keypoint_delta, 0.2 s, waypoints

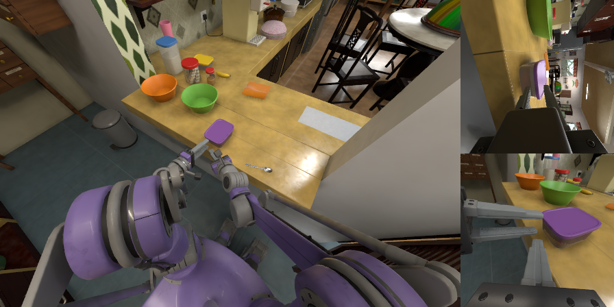R -86 608 382, -44 44 79, 87 -1 49, 0. L -111 577 401, 52 25 82, 14 -97 21, 27. Camera 639, 0 85 52, 100 0 0

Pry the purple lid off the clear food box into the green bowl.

R500499500501501499501501499 L500500500500500500500500499
